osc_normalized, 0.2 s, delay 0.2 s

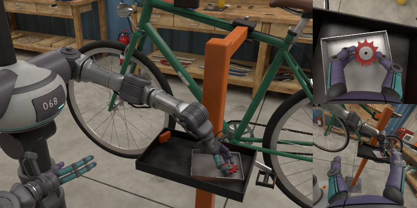R 313 -152 163, 10 99 -7, 90 -6 42, 83, tips 0 -50 96, 8 49 97, -8 49 97. L 567 157 18, 60 6 -80, 10 -100 0, 34, tips 0 24 96, 8 -20 97, -8 -21 96. Camera 685 -530 560, -39 80 -46, 90 43 -1

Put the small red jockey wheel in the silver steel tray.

[0.000, 0.000, 0.000, 0.000, 0.000, 0.000, -1.00, 0.000, 0.000, 0.000, 0.000, 0.000, 0.000, 0.000, 0.000, 0.000, 0.000, 0.000, 0.000, 0.000, 0.000, 0.000, 0.13, 0.000, 0.013, 0.000, 0.000, -0.013, 0.000, 0.000, -0.010, 0.000]
